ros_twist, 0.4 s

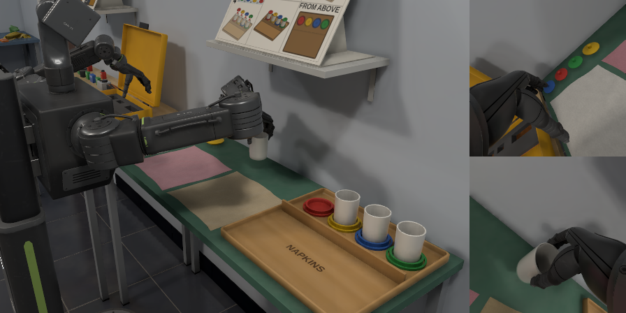R 612 -72 111, 0 1 -100, 100 0 0, 56, tips 13 5 106, 20 75 107, 5 72 105, -9 36 47, -18 35 42. L 415 405 182, 0 0 -100, -100 0 0, 81, tips 13 10 103, 18 -89 104, 3 -90 105, -11 -90 102, -24 -88 86. Base. Camera -225 -1116 645, 53 74 -41, 81 -58 0

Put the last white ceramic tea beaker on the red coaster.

right_twist: {linear: {x: -0.015, y: -0.170, z: 0.000}, angular: {x: 0.00, y: 0.00, z: 0.00}}
right_gripper: {position: 0.041}
right_thumb: {thumb_x: 0.000, thumb_y: 0.000, thumb_z: 0.000}
right_index: {index_x: 0.000, index_y: 0.000, index_z: 0.000}
right_middle: {middle_x: 0.000, middle_y: 0.000, middle_z: 0.000}
right_ring: {ring_x: 0.000, ring_y: 0.000, ring_z: 0.000}
right_little: {little_x: 0.000, little_y: 0.000, little_z: 0.000}
left_twist: {linear: {x: 0.000, y: 0.000, z: 0.000}, angular: {x: 0.00, y: 0.00, z: 0.00}}
left_gripper: {position: 0.081}
left_thumb: {thumb_x: 0.000, thumb_y: 0.000, thumb_z: 0.000}
left_index: {index_x: 0.000, index_y: 0.000, index_z: 0.000}
left_middle: {middle_x: 0.000, middle_y: 0.000, middle_z: 0.000}
left_ring: {ring_x: 0.000, ring_y: 0.000, ring_z: 0.000}
left_little: {little_x: 0.000, little_y: 0.000, little_z: 0.000}
cmd_vel: {linear: {x: 0.000, y: 0.000}, angular: {z: 0.000}}
